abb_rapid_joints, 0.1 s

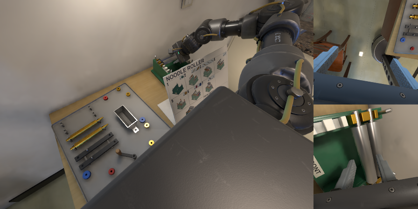R joints 97 77 -121 95 -31 -16 20, 557 -600 140, 60 -10 -80, 79 -11 61, 43. L joints 151 50 -135 118 -80 34 136, 420 399 396, 0 0 -100, -17 -98 0, 110. Torso joints 805. Base. Head -42 56. Camera 103 -49 668, 42 -37 -83, -67 -74 0
T_ROB_R: MoveAbsJ [97.0,77.3,-121.2,94.8,-31.2,-16.2,20.1], vmax, fine, tool0;
T_ROB_R: g_MoveTo 43.3;
T_ROB_L: MoveAbsJ [150.6,50.4,-134.7,117.7,-80.2,33.7,135.5], vmax, fine, tool0;
T_ROB_L: g_MoveTo 110.0;
Set_torso [804.6];
Set_base [0.0,0.0,0.0];
Set_head [-42.0,56.0];

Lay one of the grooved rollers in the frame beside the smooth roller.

T_ROB_R: MoveAbsJ [103.5,73.2,-118.0,98.0,-50.7,-13.0,27.9], vmax, fine, tool0;
T_ROB_L: MoveAbsJ [150.4,50.3,-134.8,117.3,-80.1,33.6,135.2], vmax, fine, tool0;
Set_base [-0.1,0.0,0.0];
